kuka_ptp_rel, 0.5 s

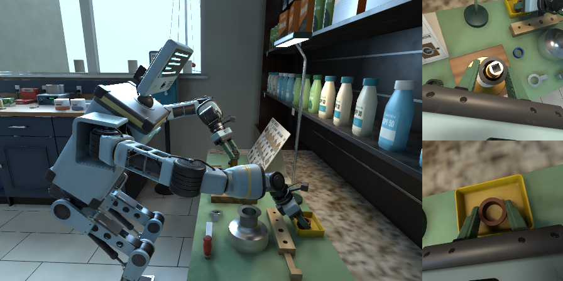R joints 116 29 -94 59 -119 44 44, 794 -255 25, 64 3 -77, 2 -100 -3, 45. L joints 134 26 -92 116 62 -69 -114, 548 -2 193, 56 -33 -76, -50 -86 0, 45. Torso joints 258. Base. Camera 480 -1055 559, -3 96 -28, 100 4 1

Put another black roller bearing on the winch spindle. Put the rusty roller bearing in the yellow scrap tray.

R: PTP_REL {A1 -0.28, A2 -0.11, A3 -0.08, A4 -0.24, A5 -0.60, A6 -0.51, A7 0.40}
R: GRIP(34.6)
L: PTP_REL {A1 -7.86, A2 -0.26, A3 -5.01, A4 -0.13, A5 -11.29, A6 3.39, A7 3.42}
L: GRIP(34.8)
